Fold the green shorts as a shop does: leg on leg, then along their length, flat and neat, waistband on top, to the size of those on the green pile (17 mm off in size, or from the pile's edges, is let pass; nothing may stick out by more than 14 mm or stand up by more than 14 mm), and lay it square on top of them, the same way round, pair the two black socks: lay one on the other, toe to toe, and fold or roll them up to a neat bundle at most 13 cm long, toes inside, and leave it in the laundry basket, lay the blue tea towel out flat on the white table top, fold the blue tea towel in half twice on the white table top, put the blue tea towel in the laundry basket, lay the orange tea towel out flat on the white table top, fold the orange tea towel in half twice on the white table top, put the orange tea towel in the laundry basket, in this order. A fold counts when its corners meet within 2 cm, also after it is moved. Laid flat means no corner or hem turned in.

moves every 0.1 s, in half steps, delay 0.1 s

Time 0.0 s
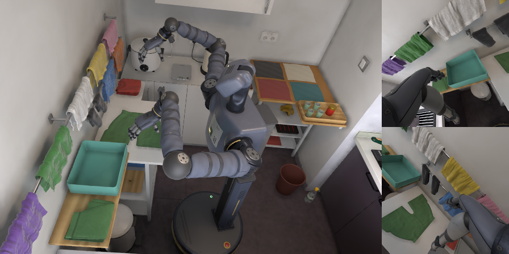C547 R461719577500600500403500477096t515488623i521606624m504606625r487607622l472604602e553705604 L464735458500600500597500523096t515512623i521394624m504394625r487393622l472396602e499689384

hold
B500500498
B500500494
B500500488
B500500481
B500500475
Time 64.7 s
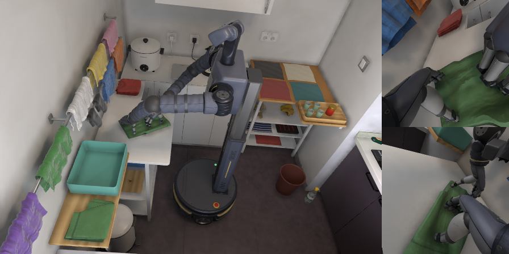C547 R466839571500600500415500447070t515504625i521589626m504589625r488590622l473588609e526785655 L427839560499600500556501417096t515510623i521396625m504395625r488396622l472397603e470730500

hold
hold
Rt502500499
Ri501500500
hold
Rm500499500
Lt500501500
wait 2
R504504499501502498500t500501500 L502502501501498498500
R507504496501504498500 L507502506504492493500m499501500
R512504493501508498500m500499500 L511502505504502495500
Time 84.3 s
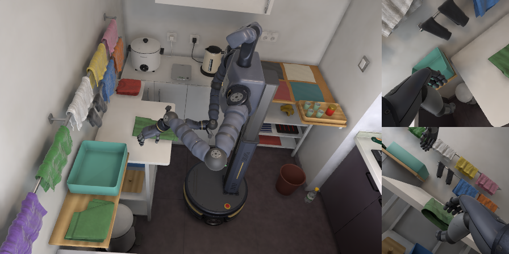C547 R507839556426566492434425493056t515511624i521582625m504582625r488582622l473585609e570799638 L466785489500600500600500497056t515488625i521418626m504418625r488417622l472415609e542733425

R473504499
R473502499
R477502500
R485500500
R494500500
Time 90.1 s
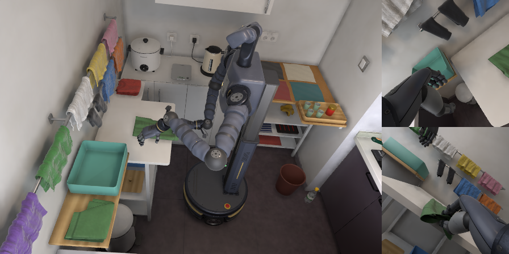C547 R499839556427567492433426493001t515537625i523553626m504553627r488548621l473549610e566799637 L466785489500600500600500497056t515488625i521418626m504418625r488417622l472415609e542733425

R502460501501502490500e495496511
R500458500501502490500
R498456499501502490500
R498458499501502488500
R500458500501502488500
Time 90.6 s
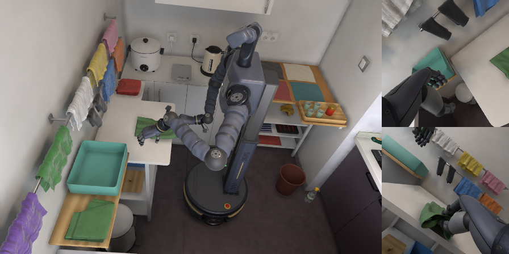C547 R500829556433574494426433494001t515537625i523553626m504553627r488547621l473549610e566798640 L466785489500600500600500497056t515488625i521418626m504418625r488417622l472415609e542733425

R501456498501502490500
R500456500501502488500
R498458499502502484500e485498494
R496458501500502484500
R496456499500502484500
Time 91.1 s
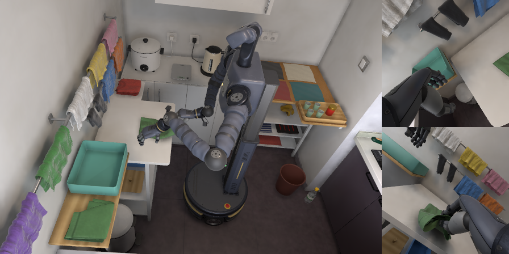C547 R500818556443582496418443494001t515537625i523553626m504553627r488547621l473549610e565798639 L466785489500600500600500497056t515488625i521418626m504418625r488417622l472415609e542733425

R496456499501502482500
R496458499501502482500
R498460499500500484500
R498462501502500486500
R498468501501500488500e476498481
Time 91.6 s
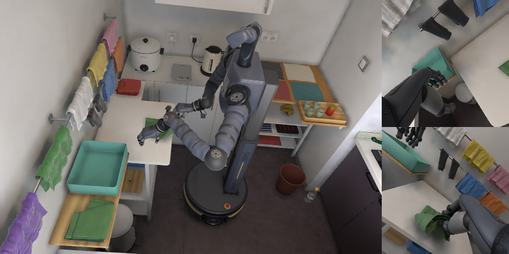C547 R499808556456590497411456495001t515537625i523552626m504553627r488547621l473549610e561798634 L466785489500600500600500497056t515488625i521418626m504418625r488417622l472415609e542733425

R498478499501500490500
R498488499
hold
hold
hold
hold
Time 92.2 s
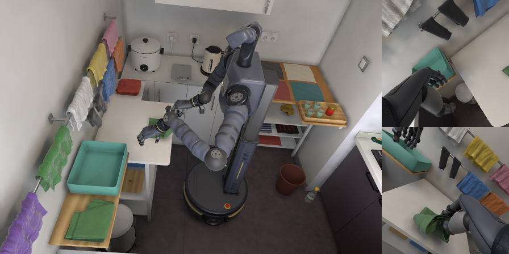C547 R499802556463593498407463495001t515537625i523552626m504552626r488547621l473549610e557798631 L466785489500600500600500497056t515488625i521418626m504418625r488417622l472415609e542733425

R500500500
R492498500501502496500
R481494501500502492500
R468492502500502485500
R460492501501502482500
R454494502501502480500
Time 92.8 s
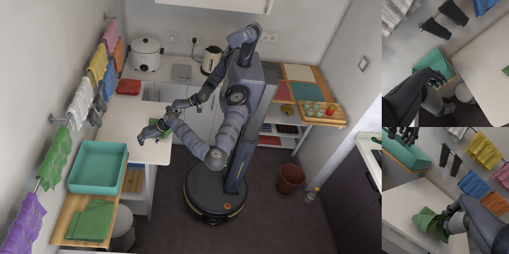C547 R496802556469595499405469496001t515537625i523552626m504552626r488547621l473549610e554798629 L466785489500600500600500497056t515488625i521418626m504418625r488417622l472415609e542733425

R452494501501502480500
R451496503501502480500e456486478
R451498503500502479500e458484480
R451500503500502479500e460482479
R452504501500502479500
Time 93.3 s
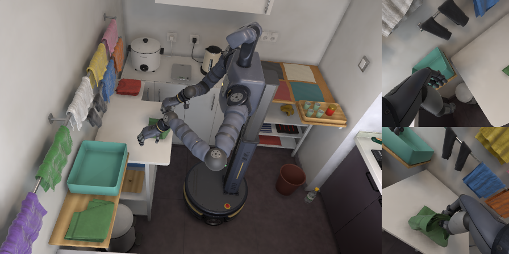C547 R484801556488599500401488497001t515537625i523552626m504552626r488547621l473549609e544795622 L466785489500600500600500497056t515488625i521418626m504418625r488417622l472415609e542733425

R452508499500500479500
R454510502501500480500
R454512502501502480500e457474490
R456514502500502479500e450466501
R456516502499502481500e453464506
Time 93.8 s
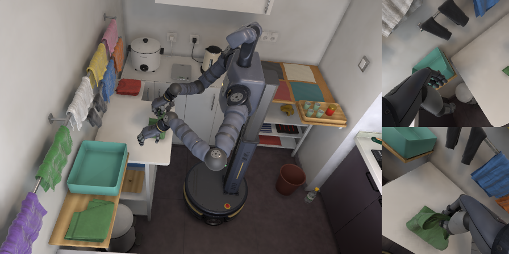C547 R473803557506600501400506498000t515537625i523552626m504552626r488547621l473549609e533789616 L466785489500600500600500497056t515488625i521418626m504418625r488417622l472415609e542733425

R458520501500502484500e457464505
R460524501500500484500e462464504
R462528502500500484500e464466503
R464530503500502485500e471472492
R466534501500502485500
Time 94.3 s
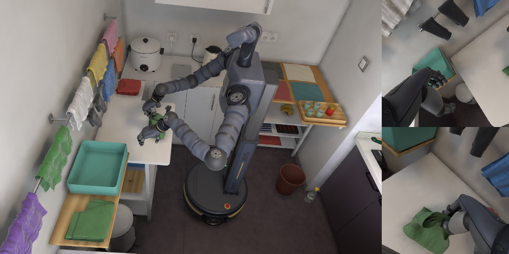C547 R461809557525597501403525499000t515537625i523552626m504552626r488547621l473549610e522780617 L466785489500600500600500497056t515488625i521418626m504418625r488417622l472415609e542733425

R467534499498502483500
R468536502498502483500
R473536501499500487500
R475538501501500490500e482478483
R477538502501500490500e477470485
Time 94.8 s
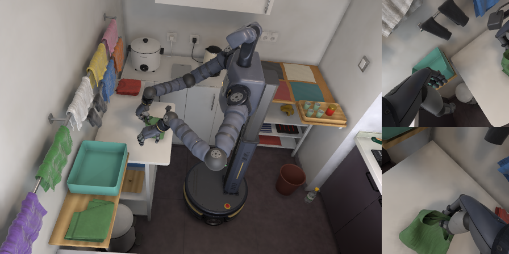C547 R453819557539592500408539500000t515537625i523552626m504552626r488547621l473549609e517774610 L466785489500600500600500497056t515488625i521418626m504418625r488417622l472415609e542733425

R479538500499500489500e476466483
R481540501499500489500e479468478
R483538502500500492500e480470474
R487530501500500494500e482474474
R491522502501500496500
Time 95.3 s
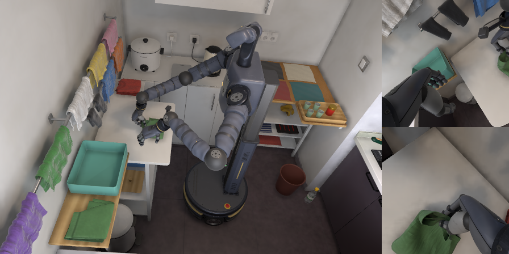C547 R448828557547588500412547500000t515537625i523552626m504552626r488547621l473549609e511766605 L466785489500600500600500497056t515488625i521418626m504418625r488417622l472415609e542733425

R496512501501500498500
hold
hold
hold
R498500499499500502500t503528488i497483493
R496500501498500506500t502519492i498491496m500498497r499506501l498505501e497502512
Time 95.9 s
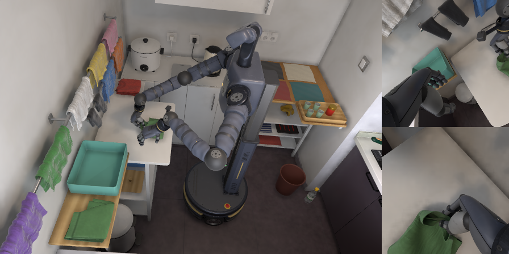C547 R447832557550587501413550500000t515537625i523552626m504552626r488547621l473549609e510763601 L466785489500600500600500497056t515488625i521418626m504418625r488417622l472415609e542733425

R496500501500500506500t501500498i500509501m499511500r499514501l498513501e498498516
R496498501500500506500t500487500i501517500m500518500r499522501l500521500e496498513
R494498500500500506500t501486500i500519500m500515500r500517500l501518499e499498510
R494500500498500506500t500487500i500516498m500511499r501511499e499498512
R496500501498500506500t500495500i500507499m500504500l501505499e497498512
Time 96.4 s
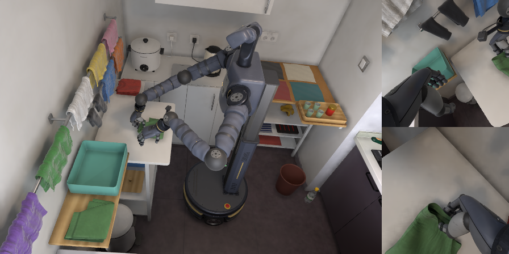C547 R445832557545589501411545500024t515527625i521565627m504567626r487567622l472569610e509763604 L466785489500600500600500497056t515488625i521418626m504418625r488417622l472415609e542733425

R495498503500500506500i500501499e498498514
R496498501500500506500e497496512
R494500500498500506500e497496510
R494500500498500506500e497496510
R496498501500500506500e497496510
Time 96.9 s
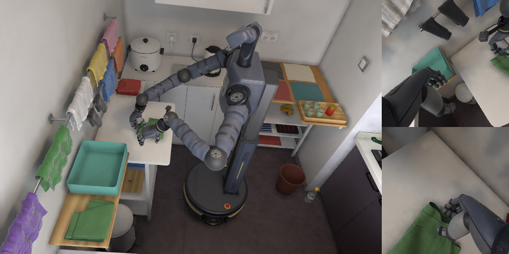C547 R443832557540592500408540500034t515522625i521571625m504571626r488572621l473574609e509762607 L466785489500600500600500497056t515488625i521418626m504418625r488417622l472415609e542733425

Re498498508
hold
R500502500
hold
hold
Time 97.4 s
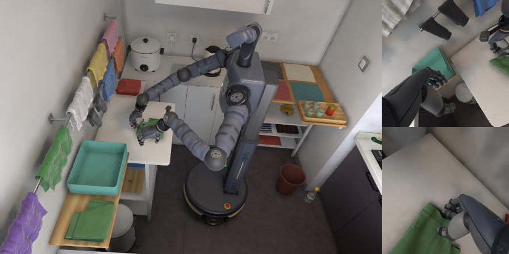C547 R443832557537593500407537500034t515522625i521571625m504571626r488572621l473574609e508762609 L466785489500600500600500497056t515488625i521418626m504418625r488417622l472415609e542733425

R496500501500500506500
R489502501500500515500
R483504502500500521500
R477504502499500527500
R472504503500500531500
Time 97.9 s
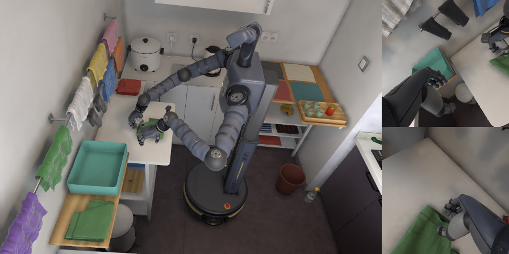C547 R440833557529596500404529500034t515522625i521571625m504571626r488572621l473574609e509763611 L466785489500600500600500497056t515488625i521418626m504418625r488417622l472415609e542733425

R473506501500500531500
R473506501500500529500
R477504502499500527500
R487490501500500516500
R499476504
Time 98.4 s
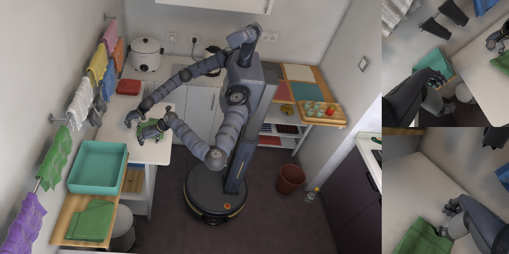C547 R432834558502600500400502500034t515522625i521571625m504571626r488572621l473574609e511766614 L466785489500600500600500497056t515488625i521418626m504418625r488417622l472415609e542733425

R503464505
R505460505
R507460506e492484523
R509466507
R511470505
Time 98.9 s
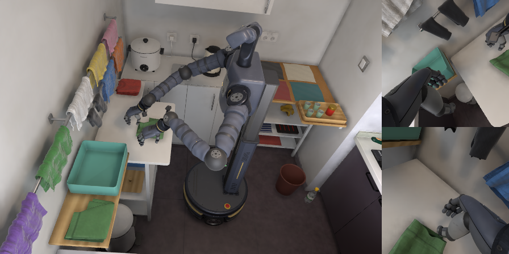C547 R432825559500600500400500500034t515522625i521571625m504571626r488572621l473574609e510764620 L466785489500600500600500497056t515488625i521418626m504418625r488417622l472415609e542733425

R513470506
R513470506
R517470507
R521472506
R524472504
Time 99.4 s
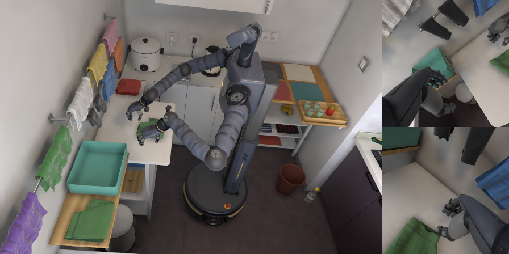C547 R436817560500600500400500500034t515522625i521571625m504571626r488572621l473574609e510762625 L466785489500600500600500497056t515488625i521418626m504418625r488417622l472415609e542733425

R523474506
R525474507
R527476507
R528478506e500492521
R522484504
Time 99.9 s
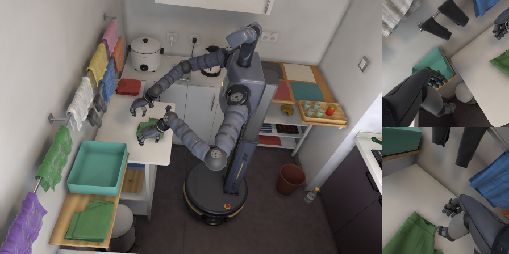C547 R442810562500600500400500500034t515522625i521571625m504571626r488572621l473574609e511762631 L466785489500600500600500497056t515488625i521418626m504418625r488417622l472415609e542733425

R516488502
R510494503
hold
hold
hold
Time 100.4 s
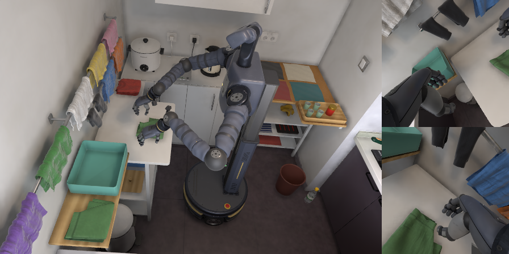C547 R446808563500600500400500500034t515522625i521571625m504571626r488572621l473574609e511761634 L466785489500600500600500497056t515488625i521418626m504418625r488417622l472415609e542733425

R509510496t500492500i500508500m500508500r500508500l500507500 L510510501503500505500
R519520493500502500500t500484500i500517500m500516500r500517500l500517500 L520522503507500512500
R532530490t500481500i500519500m500517500r500519500l500517499 L532536505509502519500
R538536490500502500500i500513500m500513500r500513500 L542542507512502524500
R538542492500504500500l500504498 L549548509515502527500
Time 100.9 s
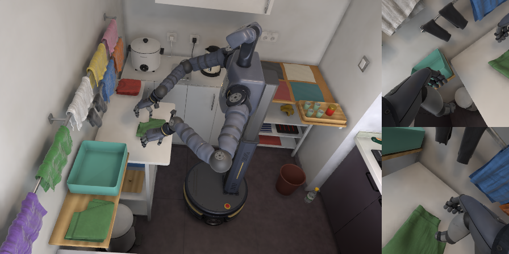C547 R451812561500600500400500501068t515505625i521589625m504588626r488590622l473591609e512763634 L470791490489599505599511496056t515488625i521418626m504418625r488417622l472415609e547734423

R531542492 L551552512515502527500
R525544492500502500500 L550552514515504529500
R516542494500502500500 L550552516515504529500
R509542496e508512494 L550550516515506529500
R504540499 L549548520515506529500
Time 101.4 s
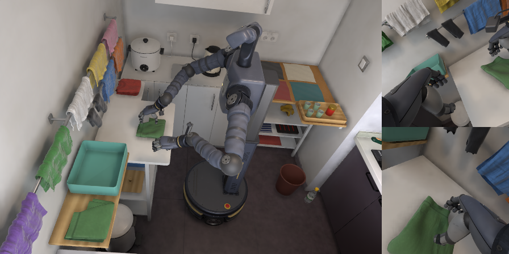C547 R457824559500600500400500503076t515501625i521592625m504592626r488593622l473590609e517770633 L483804494465592519593536497056t515488625i521418626m504418625r488417622l472415609e558735420

R504538499 L548548522515506529500
R502536499 L548548522512508530500
R502534499 L547546523511508528500
R502532499 L545540525512506526500
R502524501 L536532520511506522500
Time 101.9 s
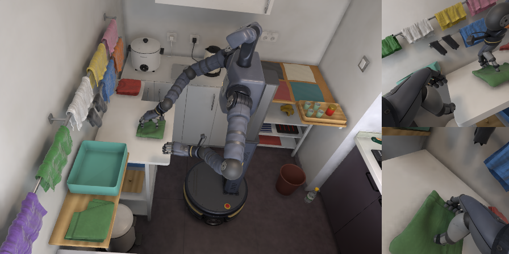C547 R458834559500600500400500503076t515501625i521592625m504592626r488593622l473590609e519773631 L495817500445577532581559497056t515488625i521418626m504418625r488417622l472415609e561746422

R499516502 L525522515508504517500
R500508500 L514512508
R500504500
hold
hold
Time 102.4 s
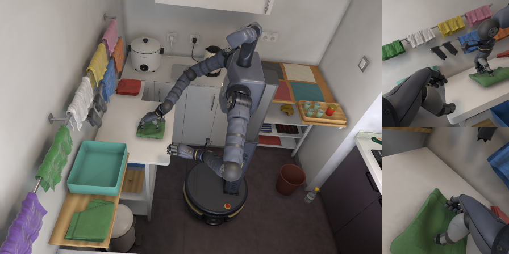C547 R458837559500600500400500503076t515501625i521592625m504592626r488593622l473590609e520775630 L500821503438570536574567498056t515488625i521418626m504418625r488417622l472415609e562754425

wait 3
R500502500
hold
hold
R500502500
hold
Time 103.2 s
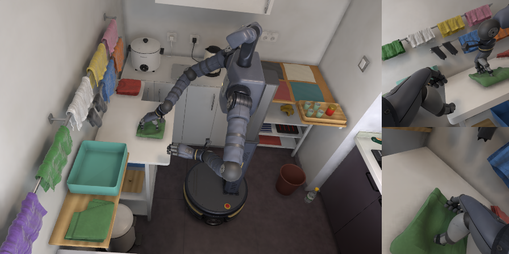C547 R458837559500600500400500503076t515501625i521592625m504592626r488593622l473590609e520775630 L500820503438570536574567498056t515488625i521418626m504418625r488417622l472415609e562753425

hold
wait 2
R504502501
R510502501
R519502499
R527502499
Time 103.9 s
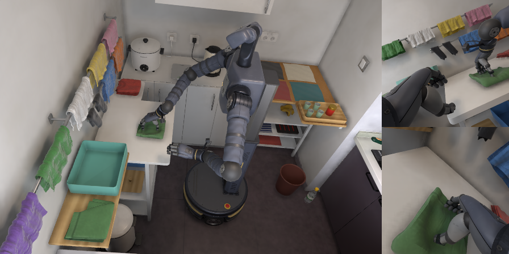C547 R459838559500600500400500503075t515502625i521592625m504592626r488593622l473590609e520775630 L499820503438570536574567498056t515488625i521418626m504418625r488417622l472415609e562753425

R534502499
R535502499t500499499
R536502497t500498499
R537504500
R538506498
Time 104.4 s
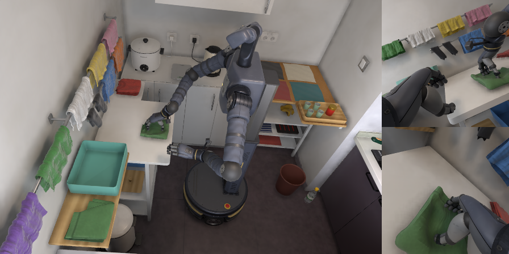C547 R468838559500600500400500503075t515502624i521592625m504592626r488593622l473590609e523778633 L499820503438570536574567498056t515488625i521418626m504418625r488417622l472415609e562753425

R537504500
R536504497t501497500
R535504499
R530504498
R523504500t500497500m500501499
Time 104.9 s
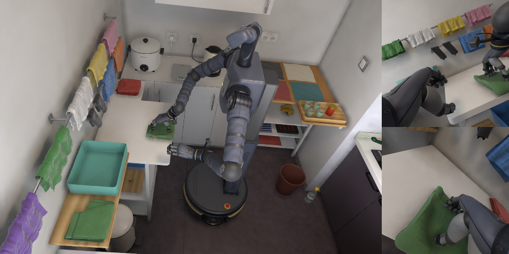C547 R477838558500600500400500503075t515502624i521592625m504592626r488593622l473590609e527780635 L500820503438570536574567498056t515488625i521418626m504418625r488417622l472415609e562753425

R516504500
hold
Rt500496500
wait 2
Rm500500501
R502504501
R506504500
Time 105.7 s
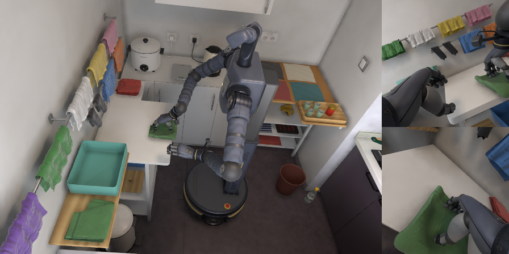C547 R480838558500600500400500503076t515501624i521592625m504592625r488593622l473590609e528781635 L500820503438570536574567498056t515488625i521418626m504418625r488417622l472415609e562753425

R511504499
R513504499m500501500
R508504500t500497500
R504504501
hold
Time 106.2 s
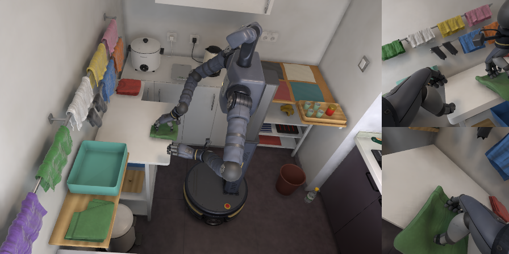C547 R482838558500600500400500503076t515501624i521592625m504592626r488593622l473590609e529782636 L500820503438570536574567498056t515488625i521418626m504418625r488417622l472415609e562753425

hold
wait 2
R501484502 L500502506e491502502
R503464503 L503504513
R502452507499500504500 L507506521499502502500
R505452512498500508500t500503500i500498500m500499499r500494500l499498501 L512510526
